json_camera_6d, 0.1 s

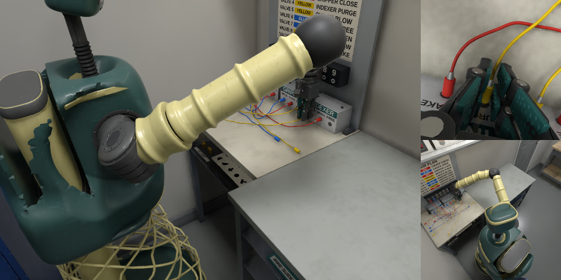R 387 -104 1291, 9 83 55, -48 -45 75, 12. Base. Camera 1585, -9 -83 -56
{"arm": {"position": [0.387, -0.104, 1.291], "rotation": [-0.871, 0.332, -0.362, -0.483, -0.449, 0.751], "gripper": 0.012}, "base": [0.000, 0.000, 0.000]}

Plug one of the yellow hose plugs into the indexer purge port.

{"arm": {"position": [0.395, -0.107, 1.295], "rotation": [-0.870, 0.339, -0.357, -0.483, -0.450, 0.751], "gripper": 0.000}, "base": [0.000, 0.000, 0.000]}
